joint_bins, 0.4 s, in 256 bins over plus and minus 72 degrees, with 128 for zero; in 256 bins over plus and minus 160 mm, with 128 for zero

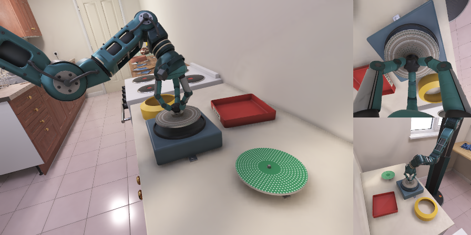R joints 22 33 83 -40 -103 -116, 497 -244 1034, -1 1 -100, 18 98 1, 30, tips 0 -24 152, 20 11 152, -19 11 152. Torso joints 813. Base. Camera 39 -554 1263, 74 51 -45, 50 -85 -15

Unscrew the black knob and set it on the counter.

137 116 149 172 157 54 25 128 129 127 127 128 127 130 127 127 128 128 128 128
